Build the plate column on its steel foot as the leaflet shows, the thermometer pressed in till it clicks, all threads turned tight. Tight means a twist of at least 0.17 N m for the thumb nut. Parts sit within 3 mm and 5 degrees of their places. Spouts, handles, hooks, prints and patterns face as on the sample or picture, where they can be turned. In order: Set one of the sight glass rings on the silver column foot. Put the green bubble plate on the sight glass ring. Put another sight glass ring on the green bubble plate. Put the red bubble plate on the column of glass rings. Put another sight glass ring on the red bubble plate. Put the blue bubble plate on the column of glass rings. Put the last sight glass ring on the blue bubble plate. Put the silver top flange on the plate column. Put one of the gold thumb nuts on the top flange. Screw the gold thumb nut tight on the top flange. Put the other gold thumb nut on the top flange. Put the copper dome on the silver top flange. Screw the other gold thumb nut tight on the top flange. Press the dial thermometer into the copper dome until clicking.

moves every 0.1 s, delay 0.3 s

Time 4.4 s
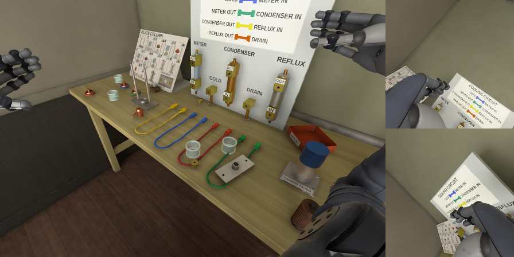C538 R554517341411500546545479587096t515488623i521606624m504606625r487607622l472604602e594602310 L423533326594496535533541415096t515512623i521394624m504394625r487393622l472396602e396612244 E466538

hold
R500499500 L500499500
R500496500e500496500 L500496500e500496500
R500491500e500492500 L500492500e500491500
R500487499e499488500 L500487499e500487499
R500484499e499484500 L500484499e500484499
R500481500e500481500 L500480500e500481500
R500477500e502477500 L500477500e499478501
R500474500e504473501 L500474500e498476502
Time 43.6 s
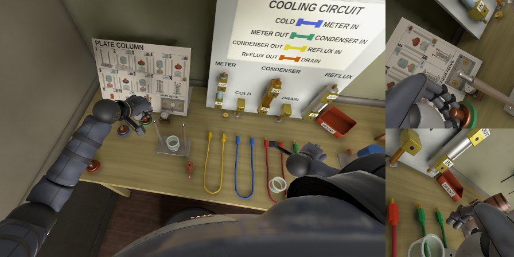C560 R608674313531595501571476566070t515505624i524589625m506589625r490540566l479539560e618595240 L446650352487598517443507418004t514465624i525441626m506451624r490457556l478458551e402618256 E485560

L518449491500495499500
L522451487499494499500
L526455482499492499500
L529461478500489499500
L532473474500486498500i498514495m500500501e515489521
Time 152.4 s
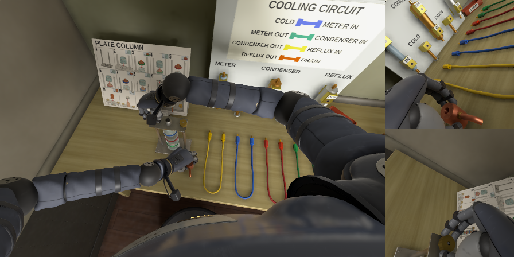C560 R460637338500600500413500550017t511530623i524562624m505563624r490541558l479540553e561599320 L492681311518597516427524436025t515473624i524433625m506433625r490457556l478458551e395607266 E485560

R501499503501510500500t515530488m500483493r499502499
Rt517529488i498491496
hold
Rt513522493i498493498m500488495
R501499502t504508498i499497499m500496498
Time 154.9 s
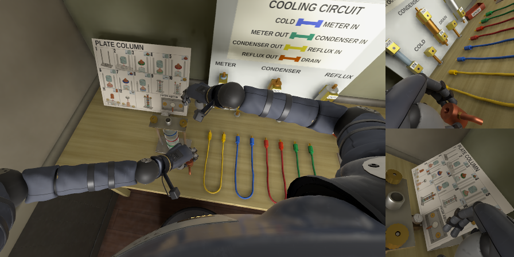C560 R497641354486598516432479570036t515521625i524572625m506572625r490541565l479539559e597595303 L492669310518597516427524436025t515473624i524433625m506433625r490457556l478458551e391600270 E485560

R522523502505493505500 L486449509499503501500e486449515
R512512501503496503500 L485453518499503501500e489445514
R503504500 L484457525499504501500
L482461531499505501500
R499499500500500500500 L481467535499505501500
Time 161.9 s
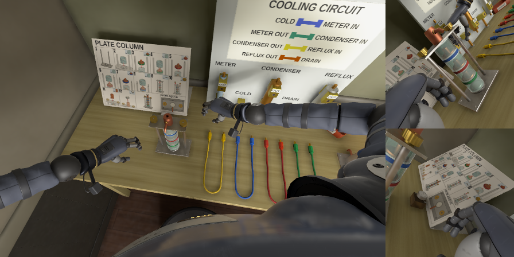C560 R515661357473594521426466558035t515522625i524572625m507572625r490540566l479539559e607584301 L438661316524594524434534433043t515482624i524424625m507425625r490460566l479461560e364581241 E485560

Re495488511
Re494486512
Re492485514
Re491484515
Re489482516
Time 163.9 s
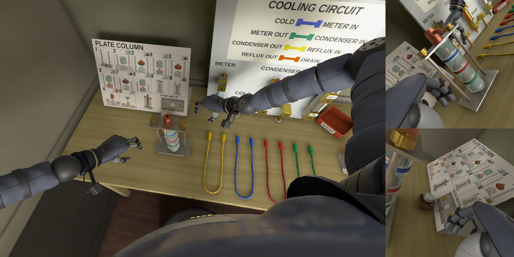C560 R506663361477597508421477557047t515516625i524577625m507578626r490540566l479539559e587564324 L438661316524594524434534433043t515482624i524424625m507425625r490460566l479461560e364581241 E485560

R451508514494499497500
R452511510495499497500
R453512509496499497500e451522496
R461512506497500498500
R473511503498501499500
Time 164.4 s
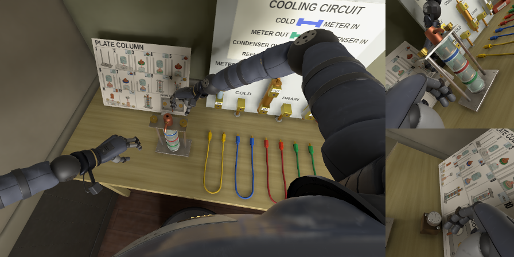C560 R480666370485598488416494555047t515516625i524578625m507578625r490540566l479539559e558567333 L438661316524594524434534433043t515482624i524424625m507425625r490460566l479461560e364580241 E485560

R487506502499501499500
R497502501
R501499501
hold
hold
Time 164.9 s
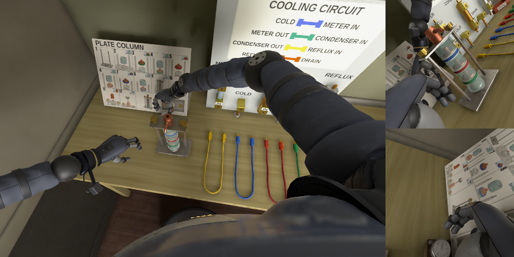C560 R462672373489598482416501554047t515516625i524578625m507578625r490540566l479539559e538577331 L438661316524594524434534433043t515482624i524424625m507425625r490460566l479461560e364581241 E485560

hold
R500508500
R501516500t500503500i500497500m500497500
R501519499t500507499m499498500
R500516500t500502500m500498500
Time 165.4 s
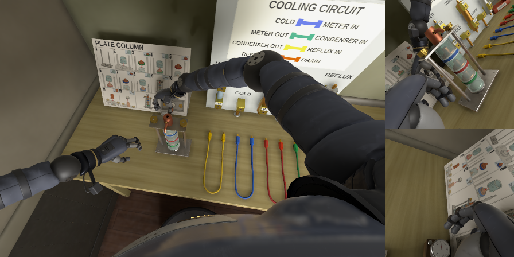C560 R462671373489598482416500555047t515516625i524578625m507578625r490540566l479539559e538577331 L438661316524594524434534433043t515482624i524424625m507425625r490460566l479461560e364581241 E485560

R499510499m500499500
R500504500t500498500
hold
Rt500504500i500495500m500496500
Rt500505500m500495500
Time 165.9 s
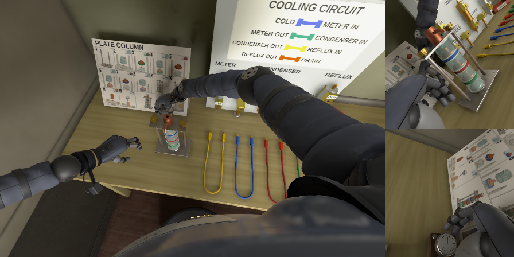C560 R462679373489598482416501555041t515519625i524575625m506576625r490540566l479539559e535585327 L438661316524594524434534433043t515482624i524424625m507425625r490460566l479461560e364581241 E485560

Rt500505500i500495500m500495500
Rt500505500i500495500m500495500
Rt500501500i499499500m500499500
Rt501509498i499496499m500497499r500500499
Rt501518495i499492498m499493497r500500497l500500497
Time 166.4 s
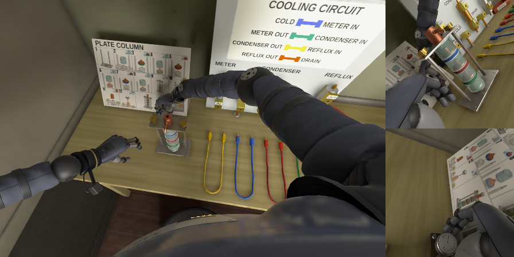C560 R462679373489598482416500555033t515522625i524570626m506571625r490540566l479539559e535585327 L438661316524594524434534433043t515482624i524424625m507425625r490460566l479461560e364581241 E485560

Rt502523493i499489497m499490496l501500497
Rr500500497
R500498500t502522494i498487497m500488496r500500497l501501498
R500496500l501500498
R500491500r500500497l500500498
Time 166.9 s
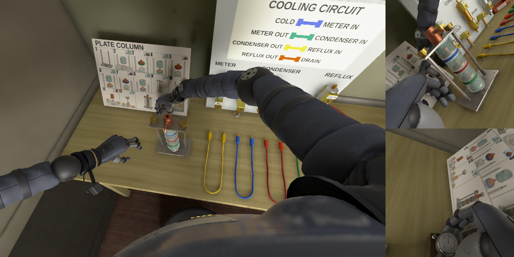C560 R462679373489598482416500555030t515525624i524569625m506570625r490540563l479539557e535585327 L438661316524594524434534433043t515482624i524424625m507425625r490460566l479461560e364581241 E485560

R500486500
R501482500r500501497l500500498
R500482499
R500488499
Rr500501499l500501499
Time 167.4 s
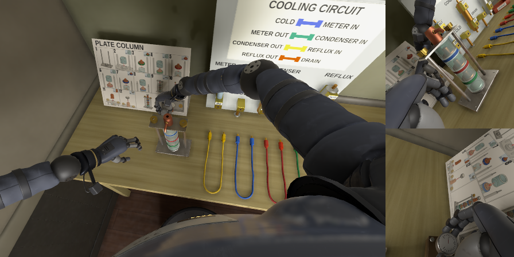C560 R462675373489598483416500555030t515525624i524568626m506569625r490540559l479540554e536581329 L438661316524594524434534433043t515482624i524424625m507425625r490460566l479461560e364581241 E485560

hold
hold
R500487500500495500500t501523494r500501499l500501499
R500473498500491500500
R502463496500487501500
R503459493500483501500
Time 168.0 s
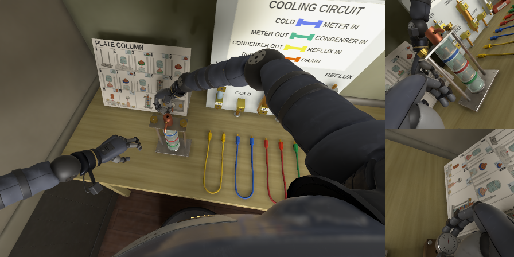C560 R462671373489598483416500555030t515525624i524568626m506569625r490542557l478541552e538576331 L438661316524594524434534433043t515482624i524424625m507425625r490460566l479461560e364581241 E485560

R503457492500482500500
R502458490500482500500t502521494i499489497m500490497r499501500
R502459490499481500500
R502458490499481500500
R502458489499482500500t502520494i498490497
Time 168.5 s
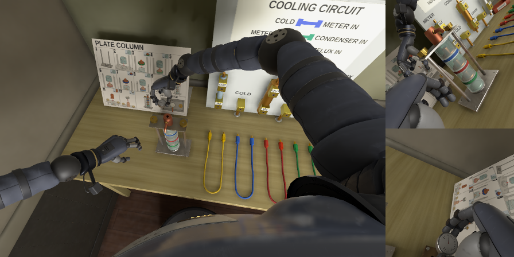C560 R463652370493598481405500531030t514524624i524568626m506569625r490542556l478542551e544565334 L438661316524594524434534433043t515482624i524424625m507425625r490460566l479461560e364581241 E485560

R503460487499482500500m500490497
R504462484500482500500
R504465482500482500500t502522494i498489497
R506471478499482500500m499489496
R507476475499482500500t502523493
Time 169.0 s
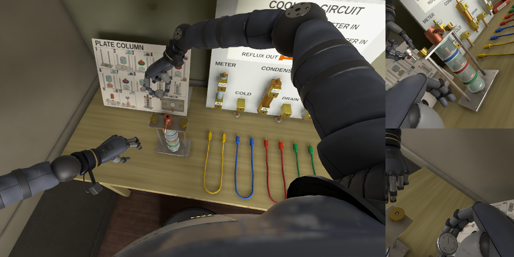C560 R464629364500598479400500497030t514524624i524568625m506570625r489543556l478542551e548554335 L438661316524594524434534433043t515482624i524424625m507425625r490460566l479461560e364581241 E485560

R509483471499482500500
R511490469500482500500
R512497468500482500500
R512502470499482500500
R509505476499482500500
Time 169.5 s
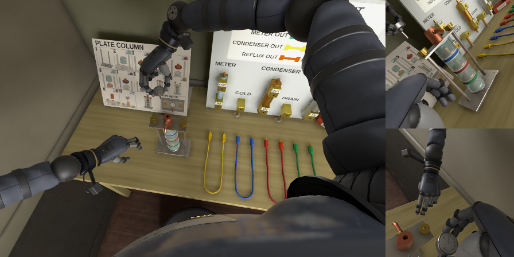C560 R468615351507598480407499463029t514525624i524568625m506570625r489543556l478542551e551546335 L438661316524594524434534433043t515482624i524424625m507425625r490460566l479461560e364581241 E485560

R506506483499480500500
R502504491500470499500
R500502497500458499500
R498501498500453500500
R498501498500452500500
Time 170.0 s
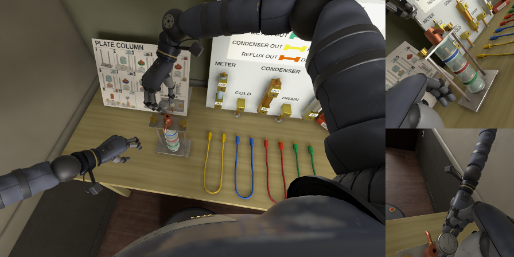C560 R474615337513598484426499433029t514525624i524568625m506570625r489543556l478542551e552546335 L438661316524594524434534434043t515482624i524424625m507425625r490460566l479461560e364581241 E485560

R499501498500451499500
R500501498500451499500
R501501499500451499500
R501500499500452500500e479506494
R500500498500452500500e491515498
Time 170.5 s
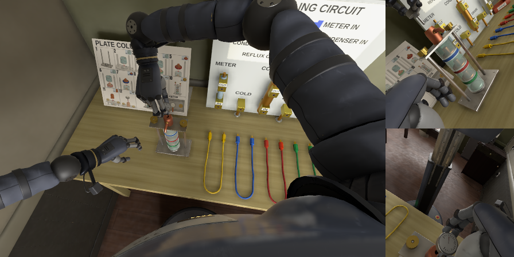C560 R474616336520598499502499400029t514525624i524568625m506570625r489543556l478542551e529549333 L438661316524594524434534433043t515482624i524424625m507425625r490460566l479461560e364581241 E485560

R501501499501455500500 L501500500
R501501500501472500500e497501500
hold
R500500500500499500500
R500500500
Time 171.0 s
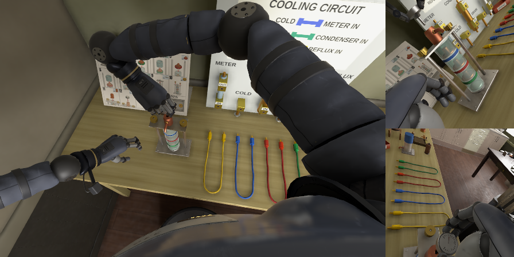C560 R474616336513598516579499439029t514525624i524568625m506570625r489543556l478542551e519552330 L438661316524594524434534434043t515482624i524424625m507425625r490460566l479461560e364580241 E485560

hold
hold
hold
hold
hold
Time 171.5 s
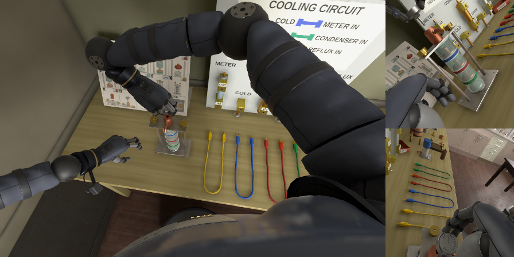C560 R474617336512598517584499446029t514525624i524568625m506570625r489543556l478542551e519552330 L438661316524594524434534433043t515482624i524424625m507425625r490460566l479461560e364581241 E485560

hold
R500504500499501500500t504532488i498483495m500484494
R500509500498502500500t504536486i497481494m500482493e499514500
R500512501t504537485i497480493m500481492e500516499
R501511501500501500500e501512500
R501511500
R501512499
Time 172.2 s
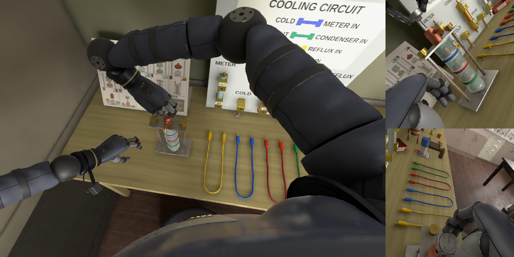C560 R474619337512598515583498445029t515525624i524568625m506569625r489543556l478542551e519554330 L438661316524594524434534433043t515482624i524424625m507425625r490460566l479461560e364580241 E485560

R500510499
R501511499t504536486i497481494m500482493
R501509500
Rt503535487m499483494
hold
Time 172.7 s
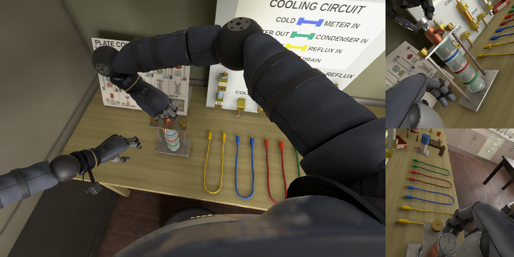C560 R474623337512598516583499444028t515525624i524568625m506569625r489543556l478542551e519558330 L438660316524594524434534434043t515482624i524424625m507425625r490460566l479461560e364580241 E485560

Rt503533487i498482494m499484494
Rt503532488i498483495
R501498499
R501495500
R501495500500499500500
hold
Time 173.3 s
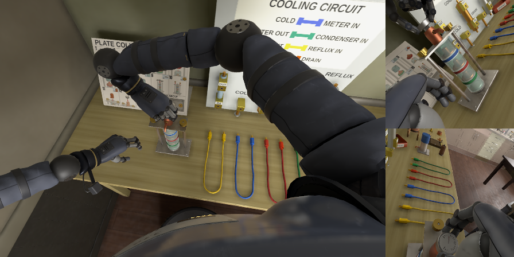C560 R474625337512598516583499444029t515525624i524568625m506569625r489543556l478542551e519559329 L438661316524594524434534434043t515482624i524424625m507425625r490460566l479461560e364580241 E485560

hold
hold
R501501500
R501503499t502531489
hold
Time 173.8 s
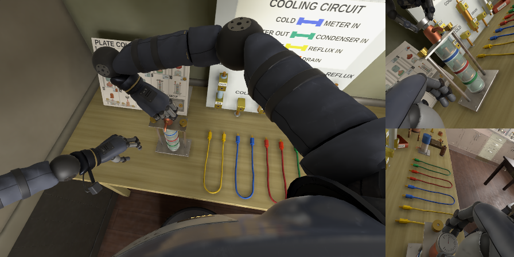C560 R474624337512598516583499445029t515525624i524568625m506569625r489543556l478542551e519558330 L438660316524594524434534434043t515482624i524424625m507425625r490460566l479461560e364580241 E485560

hold
hold
Rt501516496i499492498m500492498
Rt501500500i500499500m500499500
Rt500499500i500501500m500501500
Rt500498500i500503500m500503500
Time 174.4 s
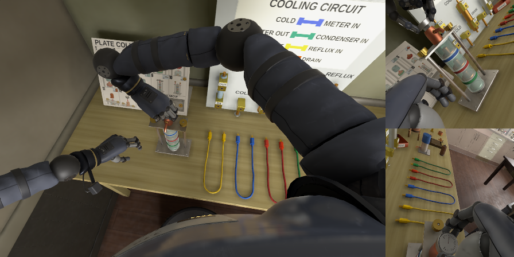C560 R474624336512598516583499445029t515525624i524568625m506569625r489543556l478542551e519559329 L438661316524594524434534433043t515482624i524424625m507425625r490460566l479461560e364580241 E485560

Rt500498500i500504500m500504500
Rt500493500i500508500m500508500r500499502l500499501
R500498500t500493500m500505500r500500504l500500503
R500495500t500496500i499504500r500499504l501499503
R500489500t500500499l501498505
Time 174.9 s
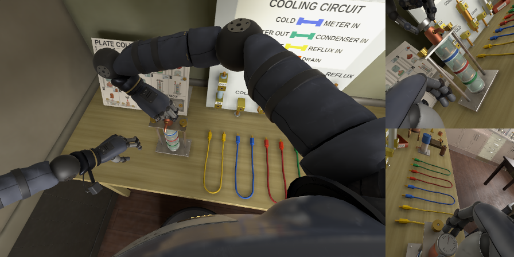C560 R474624336512598516583499445036t515521625i524571626m506572625r489543556l478542551e519559329 L438661316524594524434534433043t515482624i524424625m507425625r490460566l479461560e364580241 E485560

R500484499500501500500t500501500r501497504l501498504
R502487497499507499500t500501500r501498504l500500503e501492501
R504493495499514499500l500500502e504490501
R508497491500517500500r500500502e509491504
R512499486500517500500r499500502l501499502e516489506
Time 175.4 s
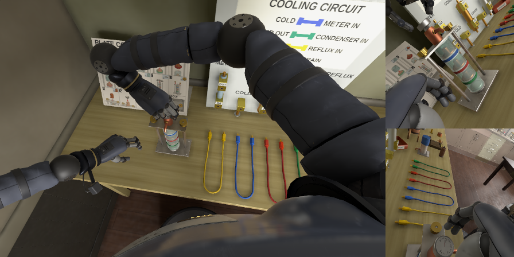C560 R474620336512598516583499444047t515516624i524577626m506577625r490541562l478539557e519556330 L438661316524594524434534433043t515482624i524424625m507425625r490460566l479461560e364580241 E485560

R516498481500517500500l501500501e521488507 Le499502498
R518495478500518500500r500500501e526489507
R521494476500518500500
R522493476500518501500
R523491478499518501500
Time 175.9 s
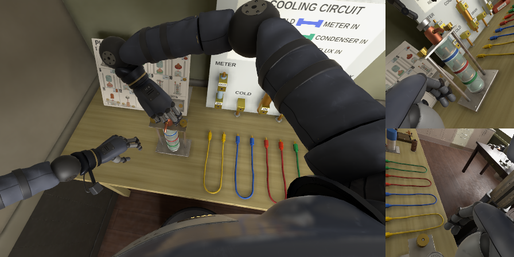C560 R479618330517598511563498423046t515516624i524577626m506577625r490540566l479539559e526551332 L438661316524594524434534433043t515482624i524424625m507425625r490460566l479461560e364581241 E485560

R523488481499518500500
R521485487499517500500
R519483495500517500500
R514480509500517500500
R508479523499516500500
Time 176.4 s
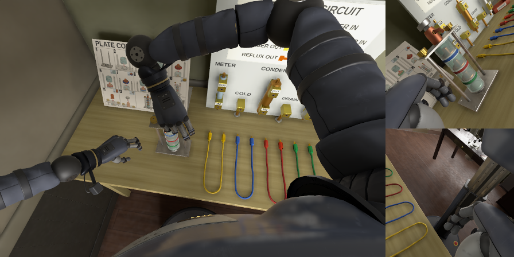C560 R491614317519598505534499406046t515516624i524577626m506577625r490540566l479539559e544548335 L438662316524594524434534433043t515482624i524424625m507425625r490460566l479461560e364581241 E485560

R502487534499510500500
R497497539
R496509529500497499500
R497517515500493499500
R499513505501494500500
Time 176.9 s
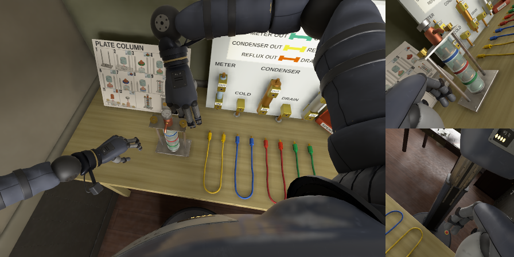C560 R497605325519598499506498400046t515516624i524577626m506577625r490540566l479539559e556544334 L438662316524594524434534434043t515482624i524424625m507425625r490460566l479461560e364581241 E485560

hold
hold
R501500499500500500500
hold
hold
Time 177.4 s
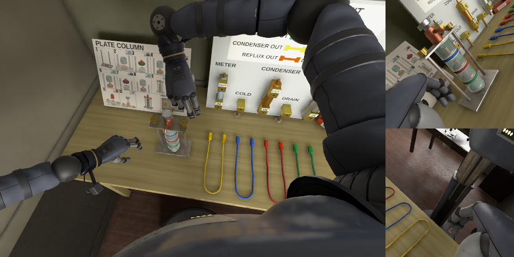C560 R496610333520598501513498401046t515516624i524577626m506577625r490540566l479539559e552547335 L438662316524594524434534433043t515482624i524424625m507425625r490460566l479461560e364581241 E485560

hold
hold
hold
hold
hold
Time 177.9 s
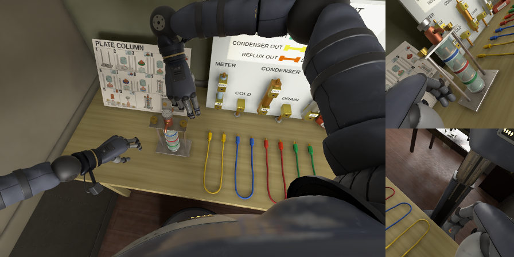C560 R496610333520598501513498401046t515516624i524577626m506577625r490540566l479539559e552547335 L438662316524594524434534433043t515482624i524424625m507425625r490460566l479461560e364581241 E485560

hold
hold
hold
hold
hold
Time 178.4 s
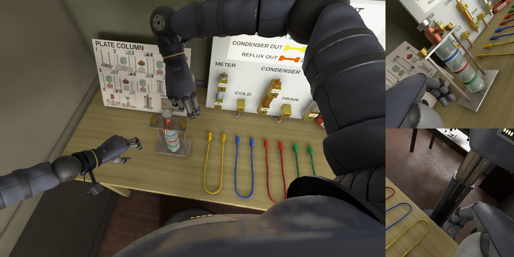C560 R496610333520598501513498401046t515516624i524577626m506577625r490540566l479539559e552547335 L438662316524594524434534433043t515482624i524424625m507425625r490460566l479461560e364581241 E485560

hold
hold
hold
hold
hold
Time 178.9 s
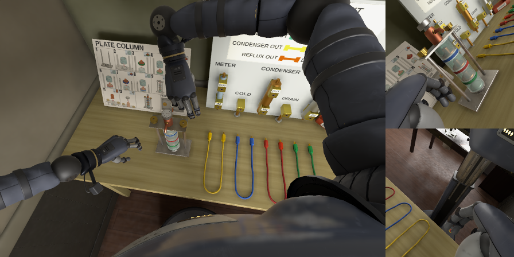C560 R496610333520598501513498401046t515516624i524577626m506577625r490540566l479539559e552547335 L438662316524594524434534433043t515482624i524424625m507425625r490460566l479461560e364581241 E485560

done
